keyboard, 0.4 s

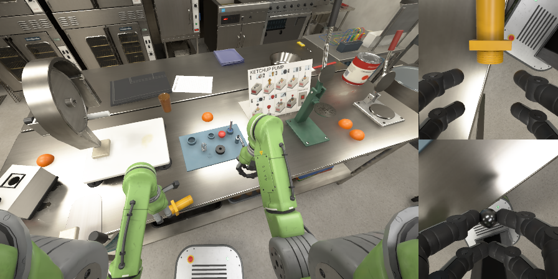R 150 597 297, 0 100 0, 94 0 -33, 14, tips 18 -14 146, 18 15 146, -18 5 146, -18 -6 146. L -181 664 178, 0 100 0, 50 0 -87, 47, tips 18 32 147, 18 -32 147, -18 -32 146, -18 32 146. Base. Head 0 53. Camera 765, 0 80 60, 100 0 0

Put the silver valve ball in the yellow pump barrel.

R> x13 L> d1 f5
